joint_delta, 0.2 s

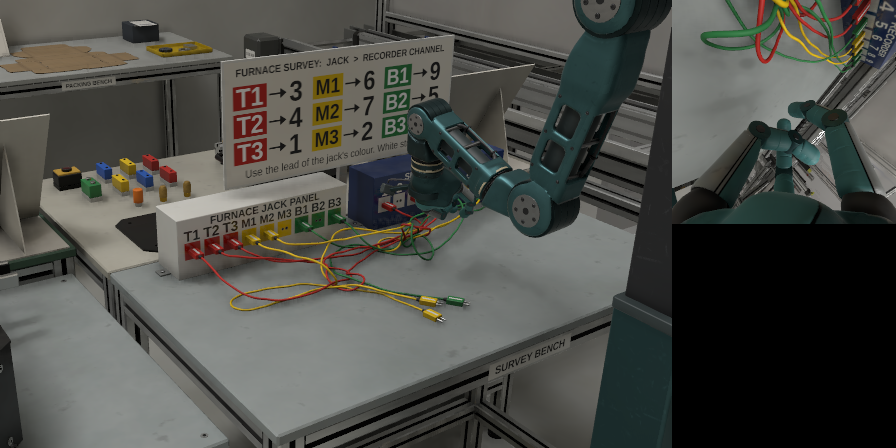R joints -7 8 107 -6 -111 84, 449 -72 104, 18 -70 -70, 8 -69 72, 22, tips 0 30 106, 13 7 153, -12 7 152. Torso joints 783. Base. Camera -703 1016 730, 76 -53 -39, -56 -82 3

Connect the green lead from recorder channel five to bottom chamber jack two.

R454519474504487733499t500500500i500500500m500500500 B500500500
